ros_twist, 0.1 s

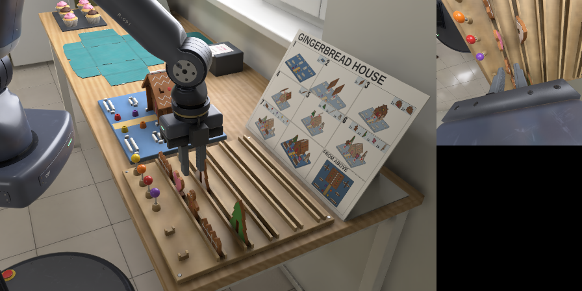R 480 -28 110, 0 0 -100, 86 51 0, 22. Base. Camera 578 -692 620, -6 82 -57, 100 8 1

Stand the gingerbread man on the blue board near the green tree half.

twist: {linear: {x: 0.007, y: -0.066, z: -0.050}, angular: {x: 0.03, y: 0.01, z: 0.00}}
gripper: {position: 0.022}
cmd_vel: {linear: {x: 0.000, y: 0.000}, angular: {z: 0.00}}
